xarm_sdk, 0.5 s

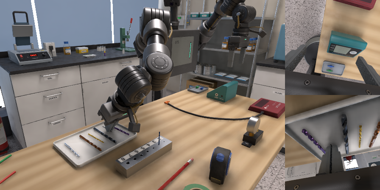R 364 -698 869, -56 -1 -83, 1 -100 0, 1. L 482 -65 1018, 0 0 -100, 0 -100 0, 110. Camera 850 -1013 1192, -68 65 -35, 69 73 1
right.set_servo_cartesian([363.9, -697.6, 869.5, 179.9, 34.2, 0.7])
right.set_gripper_position(9)
left.set_servo_cartesian([481.8, -64.8, 1017.5, -180.0, 0.0, 0.0])
left.set_gripper_position(850)

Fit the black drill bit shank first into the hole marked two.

right.set_servo_cartesian([372.6, -694.9, 886.4, 179.7, 29.5, 0.2])
right.set_gripper_position(21)
left.set_servo_cartesian([481.9, -65.2, 1017.5, -180.0, 0.0, 0.0])
